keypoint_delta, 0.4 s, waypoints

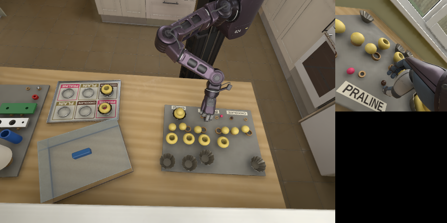R 247 722 384, -1 100 0, -13 0 -99, 29, tips 12 19 104, 20 60 106, 5 60 105, -8 34 55, -18 33 50. Base. Camera 770, 6 87 48, 100 -7 0

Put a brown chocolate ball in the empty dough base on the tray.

R500523500500500495501500504t500500500i500500500m500500500l500500500 B500500500
